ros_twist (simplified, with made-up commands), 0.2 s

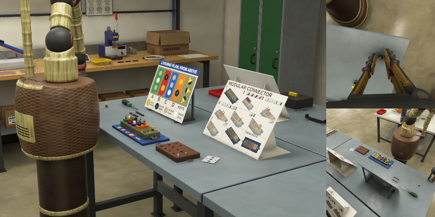R 424 399 31, -1 0 -100, 5 100 0, 25. Base. Camera -1179 -1857 725, 69 67 -26, 70 -72 0

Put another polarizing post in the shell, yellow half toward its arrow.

twist: {linear: {x: 0.000, y: 0.002, z: -0.002}, angular: {x: 0.00, y: 0.00, z: 0.00}}
gripper: {position: 0.000}
cmd_vel: {linear: {x: 0.000, y: 0.000}, angular: {z: 0.00}}
